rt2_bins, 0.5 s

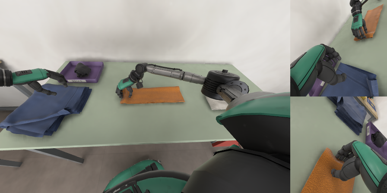R 534 -120 819, 0 0 -100, 36 93 0, 34, tips 15 21 125, 21 69 126, 4 70 125, -12 71 121, -27 72 109. L 588 173 948, 11 -29 -95, -37 88 -31, 42, tips 15 -18 124, 21 -75 125, 4 -76 125, -13 -75 122, -28 -78 109. Base. Head -26 43. Camera 127 -36 1292, 57 -32 -76, -43 -90 5

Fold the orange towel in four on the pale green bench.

0 126 124 128 128 128 128 216 129 134 128 128 120 128 128 122 128 128 123 128 128 121 128 128 128 128 128 128 128 143 128 128 128 128 128 128 128 128 128 128 128 128 128 128 128 128 128 128 128 128
